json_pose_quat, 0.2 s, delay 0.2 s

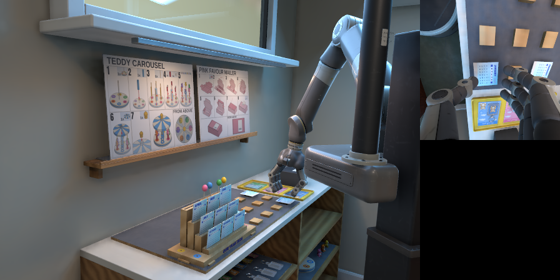R 604 -47 70, 12 10 -99, 77 62 15, 50, tips 0 -38 176, 30 36 178, 0 36 178, -30 36 178. Base. Camera -671 697 478, 94 -30 -14, -30 -95 3
{"arm": {"position": [0.604, -0.047, 0.070], "rotation": [0.031, 0.432, 0.899, 0.071], "gripper": 0.050, "thumb": [0.000, -0.038, 0.176], "index": [0.030, 0.036, 0.178], "middle": [0.000, 0.036, 0.178], "ring": [-0.030, 0.036, 0.178]}, "base": [0.000, 0.000, 0.000]}

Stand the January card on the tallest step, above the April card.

{"arm": {"position": [0.604, -0.047, 0.066], "rotation": [0.034, 0.432, 0.899, 0.071], "thumb": [0.000, -0.037, 0.176]}}
